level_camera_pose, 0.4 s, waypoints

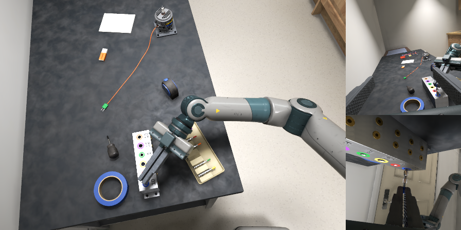R -142 783 152, -60 33 -73, 77 0 -64, 4. L -251 633 -50, -10 9 99, 99 4 9, 128. Camera 898, -7 91 42, 100 7 0
R464696288440533427577500436004 L437658238490509599599504509128

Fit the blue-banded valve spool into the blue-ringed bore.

R464699288439533427577500436000
